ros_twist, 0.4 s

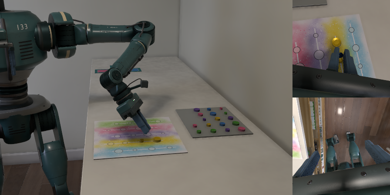R 347 -61 281, 0 0 -100, 0 -100 0, 110. L 439 390 52, 38 44 -81, 75 -66 0, 12. Base. Camera 1334 -53 510, -85 42 -33, 45 90 0

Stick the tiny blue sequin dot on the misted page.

right_twist: {linear: {x: 0.000, y: 0.000, z: 0.000}, angular: {x: 0.00, y: 0.00, z: 0.00}}
right_gripper: {position: 0.110}
left_twist: {linear: {x: 0.049, y: -0.159, z: -0.019}, angular: {x: 0.00, y: 0.00, z: 0.00}}
left_gripper: {position: 0.008}
cmd_vel: {linear: {x: 0.000, y: 0.000}, angular: {z: 0.000}}
